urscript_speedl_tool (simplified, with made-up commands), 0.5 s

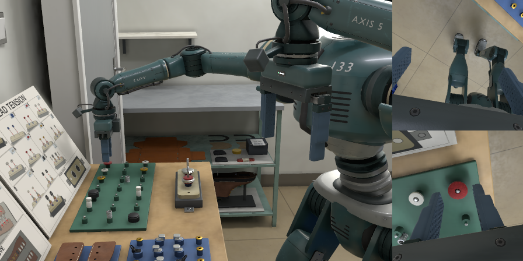R -278 470 1269, 0 100 0, -4 0 100, 38. L 145 217 646, 0 100 0, -44 0 90, 110. Base. Camera 518, 0 30 96, 100 1 0

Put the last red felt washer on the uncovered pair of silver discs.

right: speedl(in_tool([0.000, 0.001, 0.024, 0.00, 0.00, 0.00]), a=5)
right: rq_move(167)
left: speedl(in_tool([0.000, 0.000, 0.000, 0.00, 0.00, 0.00]), a=5)
left: rq_move(0)
set_base([0.000, 0.000, 0.000])
